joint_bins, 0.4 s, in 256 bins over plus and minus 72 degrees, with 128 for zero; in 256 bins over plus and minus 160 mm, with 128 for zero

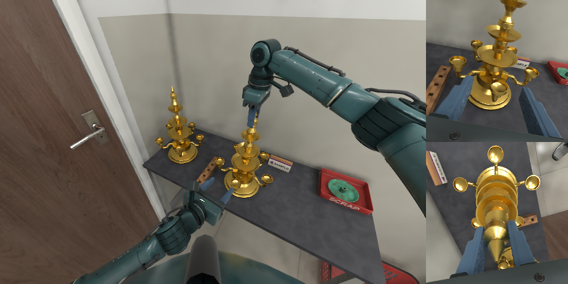R joints 87 24 -72 66 81 -104 166, 576 -161 357, 0 0 -100, -81 59 0, 28. L joints 11 24 -58 119 -20 -40 -136, 416 -41 211, 77 -57 -28, -60 -80 0, 62. Torso joints 447. Base. Camera 113 -3 663, 76 -3 -65, -4 -100 0

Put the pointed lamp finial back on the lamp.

130 129 124 128 131 130 128 91 128 128 128 128 128 128 128 145 128 128 128 128
